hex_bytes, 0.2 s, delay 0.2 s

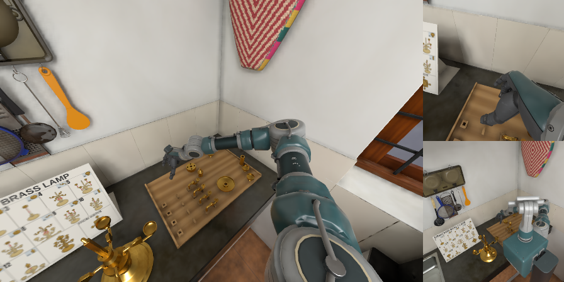R -211 524 445, -39 87 -29, -59 0 81, 55, tips 15 -1 125, 15 94 126, 6 44 74, -10 41 66, -21 39 59. Base. Head -40 38. Camera 701, 0 62 79, 100 0 0

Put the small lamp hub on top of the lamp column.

5C396781A6F382A9D76ED800800800800800800800800800800800800800800800800800800800800
